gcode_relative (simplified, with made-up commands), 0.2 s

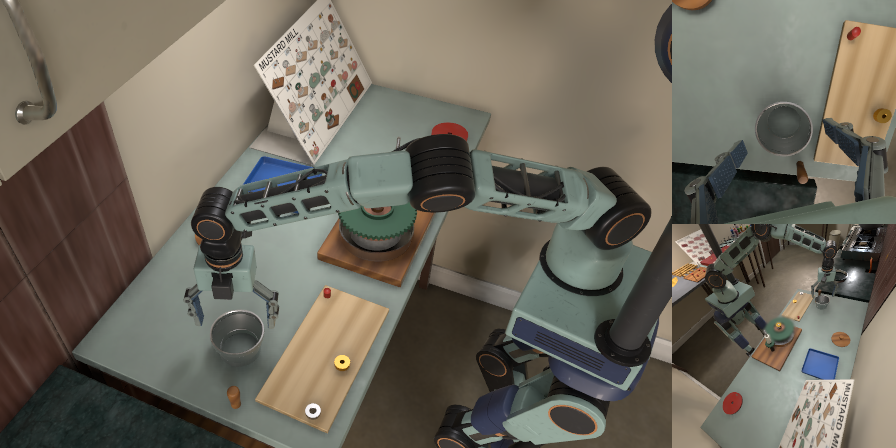R 542 398 96, 1 0 -100, -86 -50 -1, 124. Base. Camera 12 888 1070, 37 -59 -72, -85 -53 0

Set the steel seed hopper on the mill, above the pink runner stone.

G91 G1 X0.9 Y0.6 Z-13.9
